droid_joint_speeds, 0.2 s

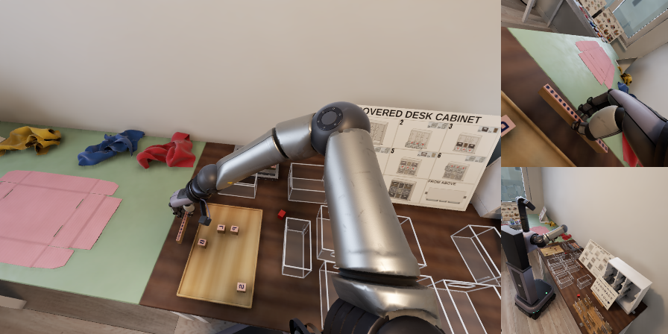R joints 112 23 44 104 92 13 -164, 476 52 46, 2 3 -100, 45 89 4, 5, tips 13 29 104, 20 47 105, 5 47 105, -8 34 51. Torso joints 701. Base. Head -20 49. Camera 125 -28 611, 62 -22 -76, -34 -94 0

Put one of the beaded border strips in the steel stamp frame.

[0.26, 0.29, 0.35, 0.13, 0.49, 0.49, -0.36, 1.00, 0.000, 0.000, 0.000, 0.000, 0.000, 0.000, 0.000, 0.000, 0.000, 0.000, 0.000, -0.007, 0.000, 0.000, 0.000, 0.00, 0.00, 0.00]
